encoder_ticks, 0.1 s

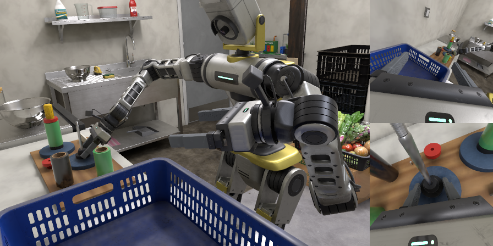R joints 76 77 -103 108 -158 37 79, 517 -390 54, 76 -8 -64, -10 -99 0, 55. L joints 25 40 27 106 -74 89 -32, 440 308 334, 51 -84 -16, -85 -53 5, 110. Torso joints 434. Base. Camera 709 745 522, -48 -82 -33, -85 52 -6
2909,2919,873,3282,246,2474,2942,55,2336,2506,2359,3249,1201,3060,1688,110,434,0,0,2048

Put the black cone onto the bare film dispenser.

2899,2914,874,3275,235,2471,2953,49,2336,2506,2359,3249,1201,3060,1688,110,434,0,0,2048
